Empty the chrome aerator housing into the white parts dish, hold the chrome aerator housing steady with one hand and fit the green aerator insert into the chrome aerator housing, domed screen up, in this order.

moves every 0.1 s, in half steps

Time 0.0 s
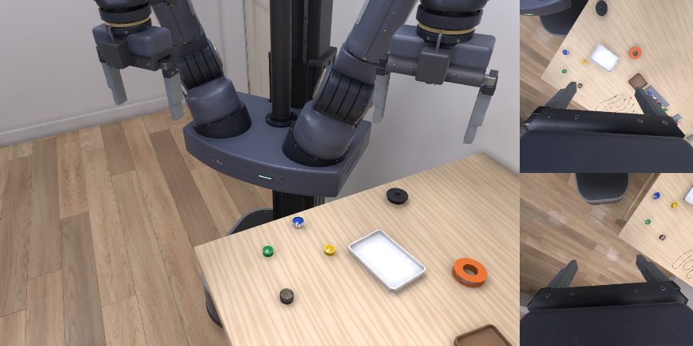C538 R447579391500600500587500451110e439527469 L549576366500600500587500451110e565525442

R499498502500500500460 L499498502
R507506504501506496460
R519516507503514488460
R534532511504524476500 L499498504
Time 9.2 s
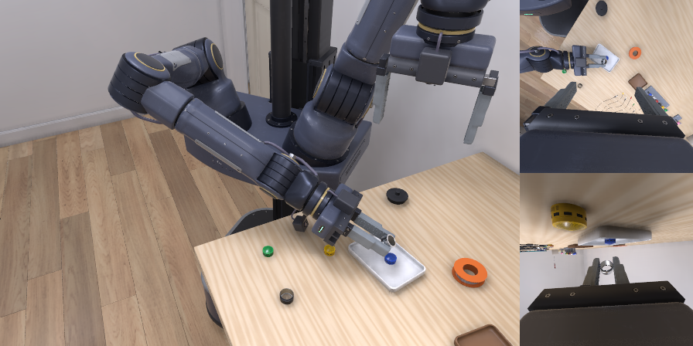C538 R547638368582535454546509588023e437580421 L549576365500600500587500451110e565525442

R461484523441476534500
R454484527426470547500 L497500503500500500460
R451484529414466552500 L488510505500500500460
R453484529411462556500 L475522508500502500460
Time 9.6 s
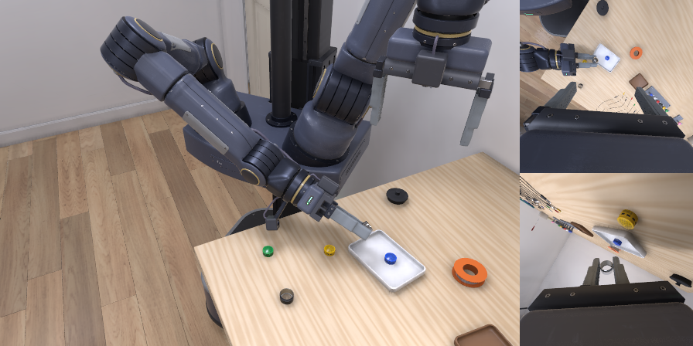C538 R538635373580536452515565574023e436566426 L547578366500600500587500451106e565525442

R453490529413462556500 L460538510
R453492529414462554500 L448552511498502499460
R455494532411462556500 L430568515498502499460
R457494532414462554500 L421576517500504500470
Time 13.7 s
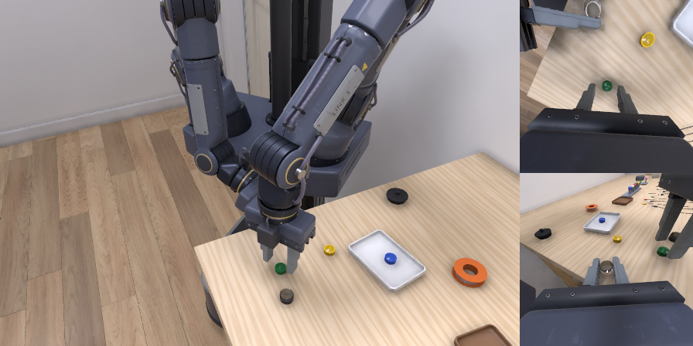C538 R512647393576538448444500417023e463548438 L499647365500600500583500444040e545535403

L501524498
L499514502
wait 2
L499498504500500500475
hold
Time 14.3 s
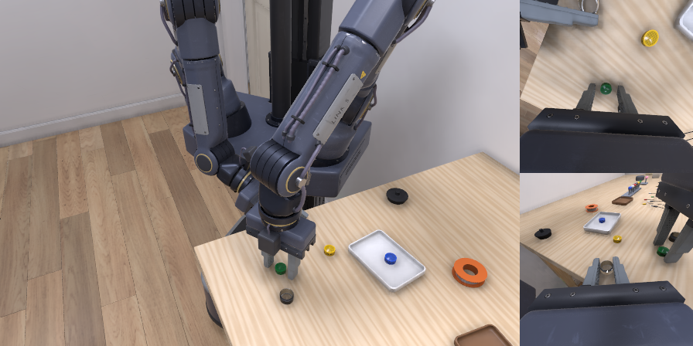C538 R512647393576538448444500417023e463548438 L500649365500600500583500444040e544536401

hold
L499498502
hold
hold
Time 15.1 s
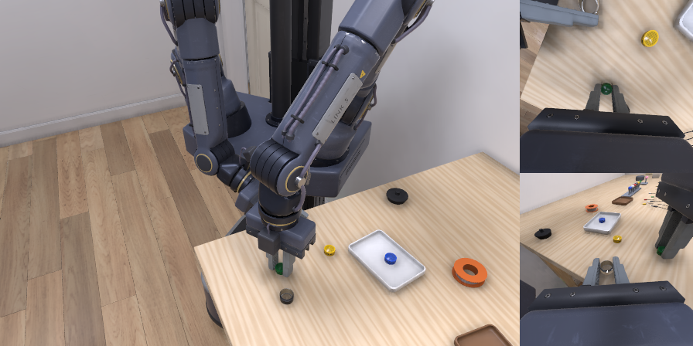C538 R512647393576538448444500417023e463548438 L500649365500600500583500444020e544536401

hold
L499480502
L501460504
L503438513501500502500
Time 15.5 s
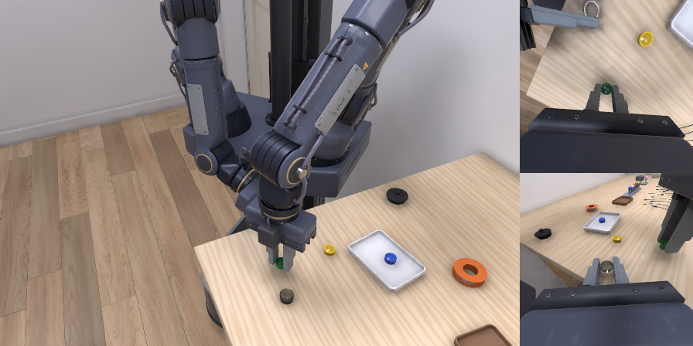C538 R512647393576538448444500417023e463548438 L500644366500600500583500444020e545535403

L508428531503500505500
L522440566508500510500
L535460598511500515500
L536482607512500518500
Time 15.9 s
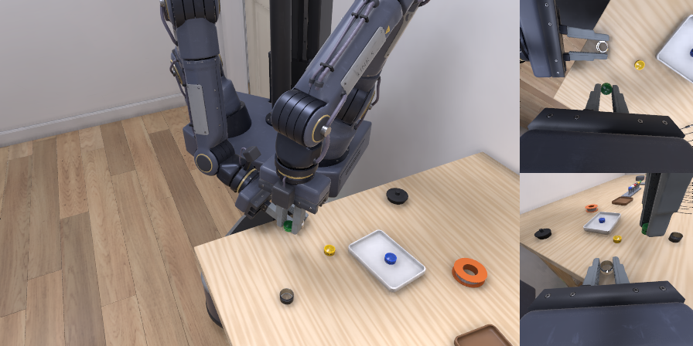C538 R512647393576538448444500417023e463548438 L505633380491599505582510444020e555529417

L532496599512500516500
L524512574511500513500
L517524552508500508500
L508530525
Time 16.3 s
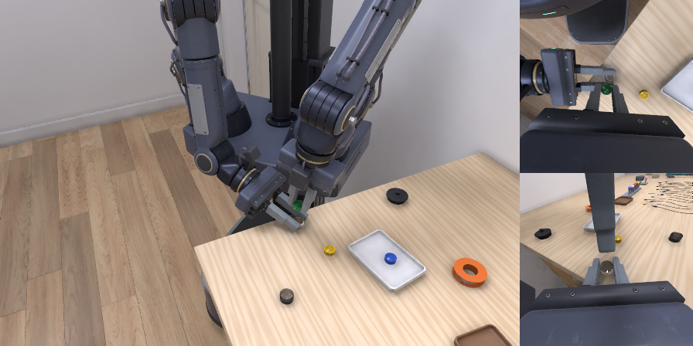C538 R512647393576538448444500417023e463549438 L509636393483598511581520445020e561526428

L501526511
L501516504
hold
L499500502499500502500
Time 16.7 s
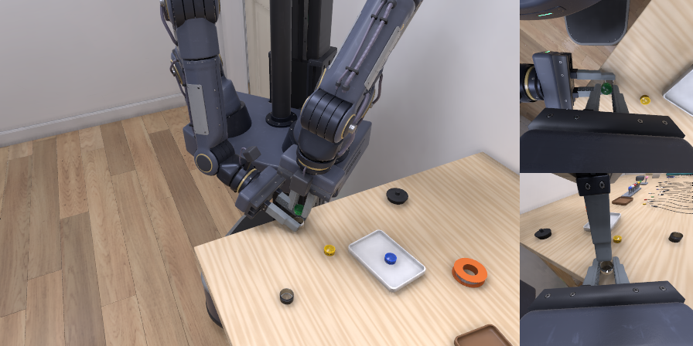C538 R512647393576538448444500417023e463548438 L510640394483598512581520445020e560527426

hold
hold
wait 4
L498502501
L498506501
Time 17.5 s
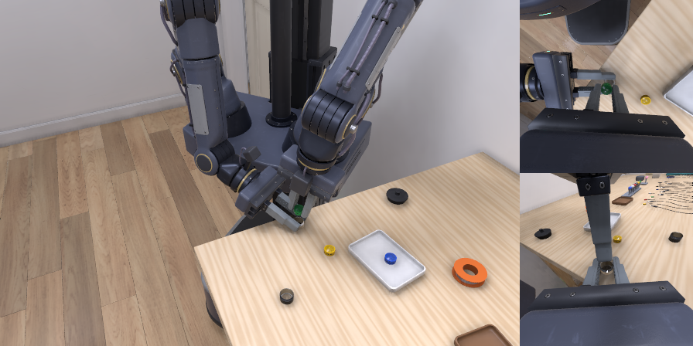C538 R512647393576538448444500417023e463548438 L510640394482598512581521445020e560527425

L498508501
L499510502
L499510502
L499510502
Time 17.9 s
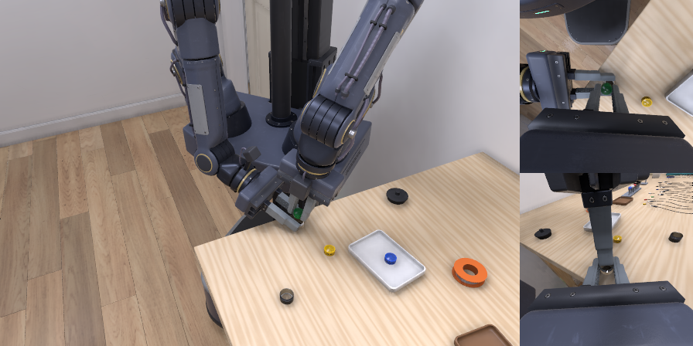C538 R512647393576538448444500417023e463548438 L509642394482598512581521445020e559527423

L499510504
L499512504
L499510502
L500508500
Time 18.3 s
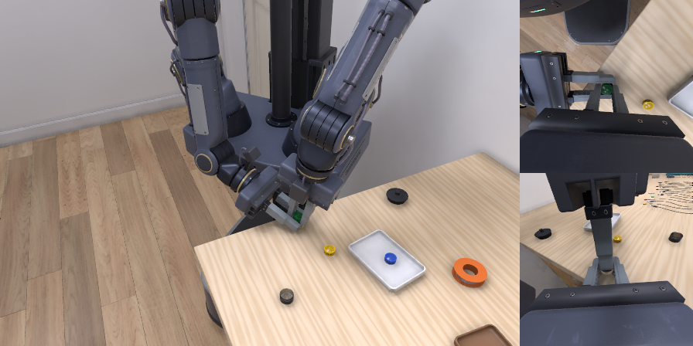C538 R512647393576538448444500417023e463548438 L509645394482598512581521445020e558528421

L501506502
L503504503
L502502501499500498500
L501502498497500495500
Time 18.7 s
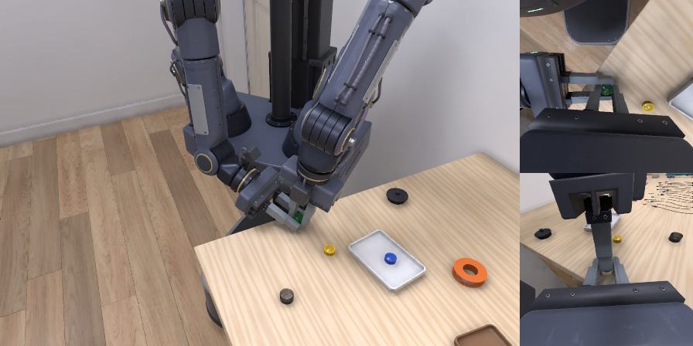C538 R512647393576538448444500417023e463548438 L510646394483598512581521445020e558528420

L500504500494500492500
L501502502492500490500
L501502504491500487500
L499502502489500485500
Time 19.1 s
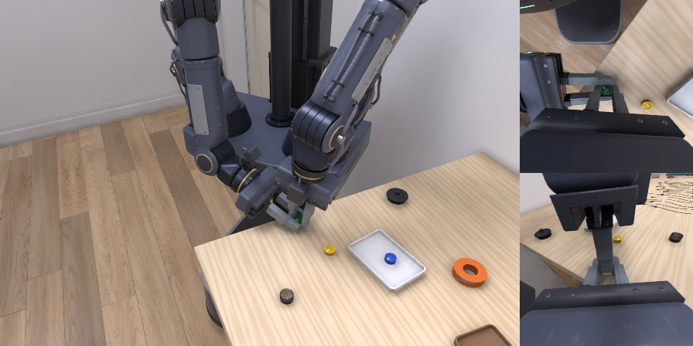C538 R512647392576538448444500417023e463549438 L510646394489599507582513444020e556528420

L499502502490500483500
L499502502489500485500
L499502504492500490500
hold
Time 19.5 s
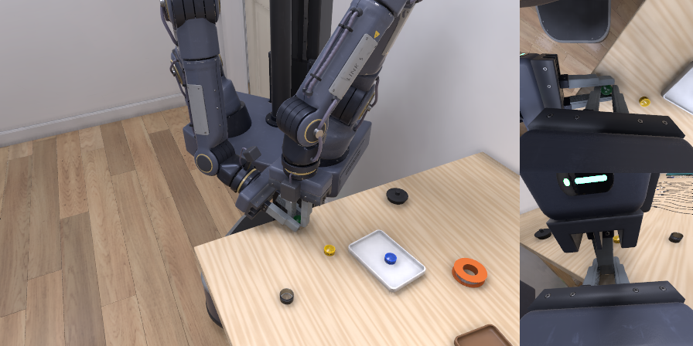C538 R512647392577538448444500417023e463549438 L510647394500600500583500444020e553528419

L499500502
L499500502
L499500502500500500510
L499500502500500500507
hold
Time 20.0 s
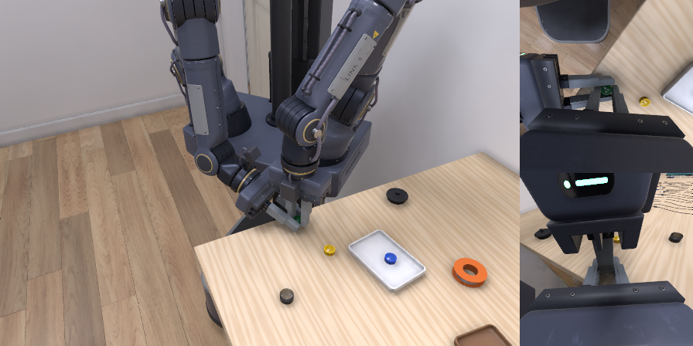C538 R512647392577538448444500417023e463549438 L510647394500600500583500444020e553528419

hold
hold
hold
hold
hold
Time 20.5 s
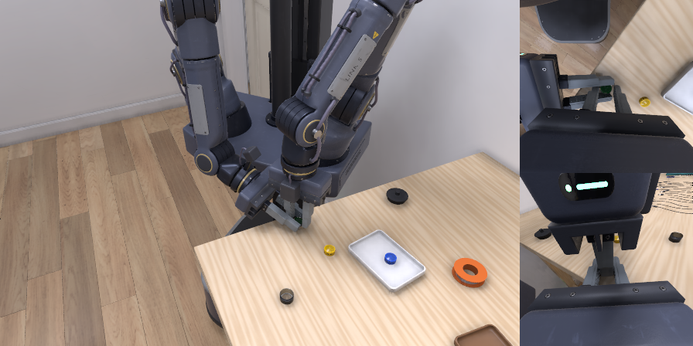C538 R512647393576538448444500417023e463548438 L510647394500600500583500444027e553528419

R499500504500500500521 L499482504
L499464504
L498444501
L500430500
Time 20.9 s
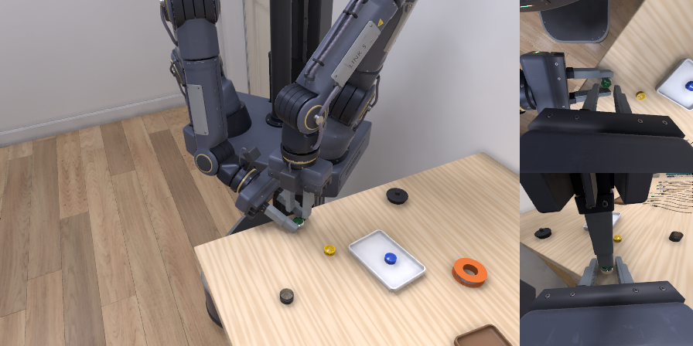C538 R512648393576538448444500417040e463549438 L510639394500600500583500444027e556526424

L504418499
R499494502 L509418498
R495484505 L512420493
R487472509 L517426490
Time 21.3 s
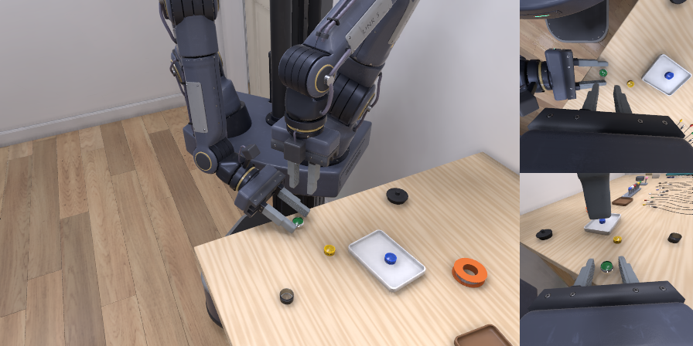C538 R511646393576538448444500417044e463548439 L512622392500600500583500444027e563525436

R477458517 L520432489
R467446524 L520436489
R459442531 L515452491
R457446530 L510466494
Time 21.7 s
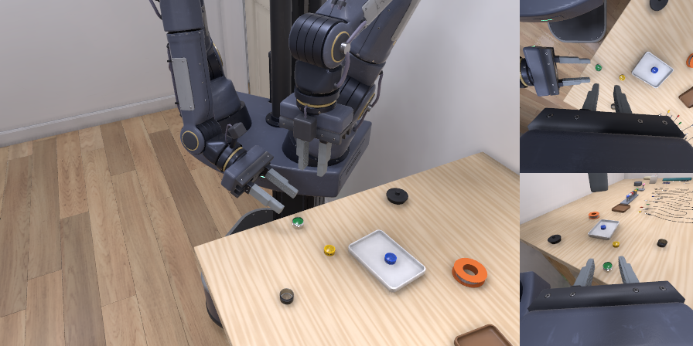C538 R504635398576538448444500417044e456539447 L515611390500600500583500444027e567525443

R462456527 L504482499
R474468522
R487484511
R495494505
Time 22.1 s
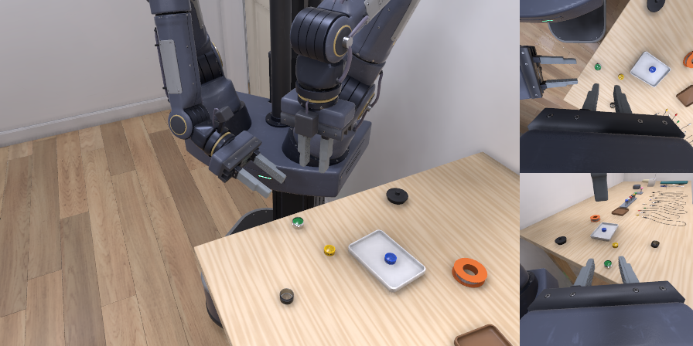C538 R499630401576538448444500417044e450533455 L516609390500600500583500444027e567525443

hold
hold
hold
hold
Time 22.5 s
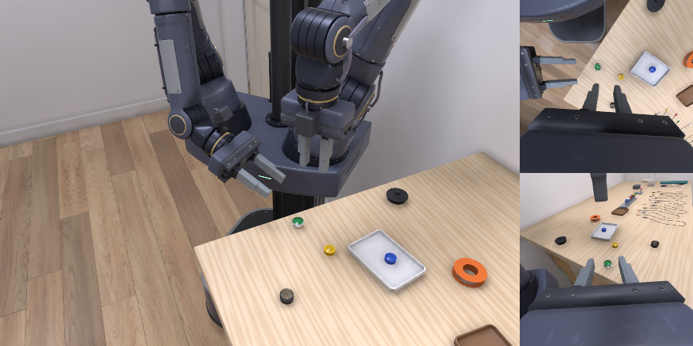C538 R499630401576538448444500417044e450533455 L516609390500600500583500444027e567525443

hold
hold
hold
hold
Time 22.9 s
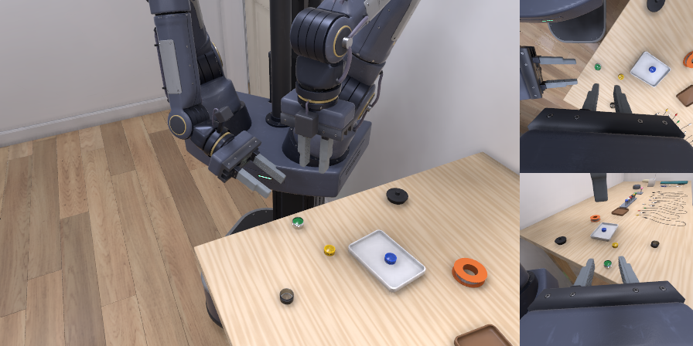C538 R499630401576538448444500417044e450533455 L516609390500600500583500444027e567525443

done
